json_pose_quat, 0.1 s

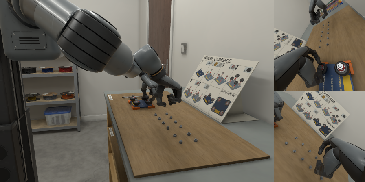R 510 -110 999, 0 0 -100, 98 19 0, 8, tips 17 29 108, 25 64 109, 6 43 75, -13 40 66. L 506 163 948, 0 1 -100, -55 84 1, 6, tips 17 -30 107, 25 -62 109, 6 -44 67, -13 -42 60. Base. Camera 243 -835 1243, 19 95 -23, 98 -19 0
{"right": {"position": [0.510, -0.110, 0.999], "rotation": [0.001, -0.635, -0.772, 0.001], "gripper": 0.008, "thumb": [0.017, 0.029, 0.108], "index": [0.025, 0.064, 0.109], "middle": [0.006, 0.043, 0.075], "ring": [-0.013, 0.040, 0.066]}, "left": {"position": [0.506, 0.163, 0.948], "rotation": [0.001, 0.286, -0.958, -0.006], "gripper": 0.006, "thumb": [0.017, -0.030, 0.107], "index": [0.025, -0.062, 0.109], "middle": [0.006, -0.044, 0.067], "ring": [-0.013, -0.042, 0.060]}, "base": [0.000, 0.000, 0.000]}

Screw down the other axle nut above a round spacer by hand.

{"right": {"position": [0.510, -0.110, 0.998], "gripper": 0.009, "thumb": [0.017, 0.028, 0.108], "ring": [-0.013, 0.040, 0.067]}, "left": {"rotation": [-0.003, 0.495, -0.869, -0.002], "middle": [0.006, -0.043, 0.073], "ring": [-0.013, -0.041, 0.065]}}
